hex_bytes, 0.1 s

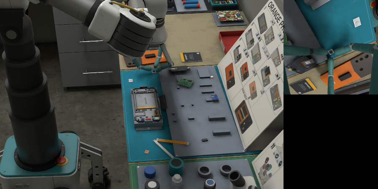R 40 971 1338, 0 100 0, -64 0 77, 18, tips 0 -15 167, 13 8 167, -13 8 167. Base. Camera 958, 0 62 78, 100 0 0

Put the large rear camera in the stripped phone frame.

800808814800800800E5D800800800800800800800800800800800800
